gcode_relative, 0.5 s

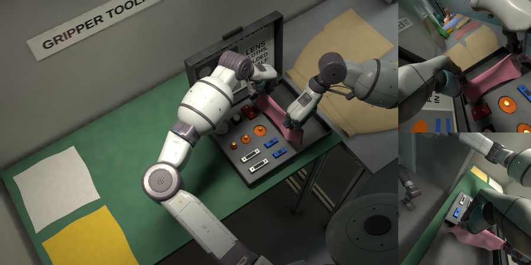R 656 -57 138, 0 0 -100, -31 95 0, 0, tips 18 47 153, 26 64 155, 6 62 154. L 830 12 138, 0 0 -100, -30 95 0, 0, tips 21 -65 149, 30 -81 154, 6 -85 153. Base. Camera -17 433 1490, 48 -10 -87, -27 -96 -4

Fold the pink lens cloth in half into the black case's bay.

T1 G91 G1 X1.9 Y-8.9 Z-26.6
T2 G91 G1 X2.1 Y-7.1 Z-28.7
